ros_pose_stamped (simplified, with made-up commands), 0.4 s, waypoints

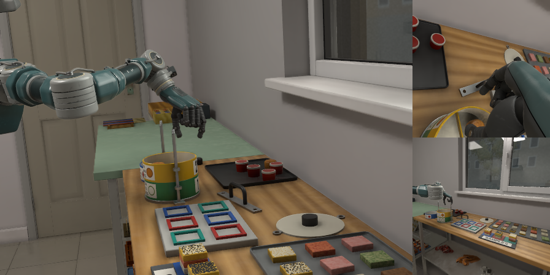R 353 -522 1011, 1 1 -100, 28 -96 0, 31, tips 14 15 124, 15 79 125, 6 43 74, -10 40 66, -21 39 59. Base. Camera -713 -1540 1272, 73 66 -18, 66 -75 -7
pose: {position: {x: 0.3534, y: -0.5221, z: 1.0107}, orientation: {x: -0.990, y: -0.142, z: -0.007, w: 0.002}}
gripper: {position: 0.0314}
thumb: {thumb_x: 0.0143, thumb_y: 0.0146, thumb_z: 0.1238}
index: {index_x: 0.0148, index_y: 0.0788, index_z: 0.1250}
middle: {middle_x: 0.0064, middle_y: 0.0432, middle_z: 0.0741}
ring: {ring_x: -0.0101, ring_y: 0.0400, ring_z: 0.0658}
little: {little_x: -0.0213, little_y: 0.0392, little_z: 0.0592}
base: {forward: 0.0000, left: 0.0000, turn_left: 0.000}

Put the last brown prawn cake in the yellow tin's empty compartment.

pose: {position: {x: 0.4914, y: -0.5521, z: 0.9607}, orientation: {x: -0.978, y: -0.207, z: -0.021, w: 0.006}}
gripper: {position: 0.0317}
thumb: {thumb_x: 0.0144, thumb_y: 0.0143, thumb_z: 0.1238}
index: {index_x: 0.0149, index_y: 0.0790, index_z: 0.1250}
middle: {middle_x: 0.0064, middle_y: 0.0433, middle_z: 0.0736}
ring: {ring_x: -0.0102, ring_y: 0.0400, ring_z: 0.0659}
little: {little_x: -0.0209, little_y: 0.0395, little_z: 0.0584}
base: {forward: -0.0001, left: 0.0000, turn_left: 0.000}
